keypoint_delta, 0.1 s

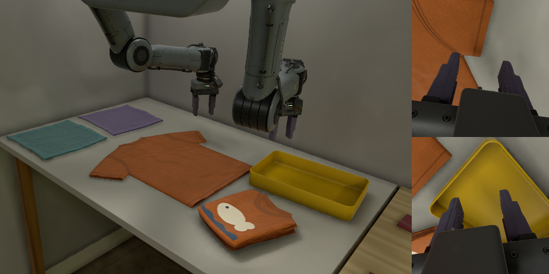R 270 474 1129, 0 100 0, 94 0 34, 50. L 21 498 1372, 0 100 -1, 94 0 35, 53. Base. Camera 612, 2 40 92, 100 -6 0

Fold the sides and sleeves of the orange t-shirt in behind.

R476508509508500492491500507 L496517514491501511508501495 B500500500
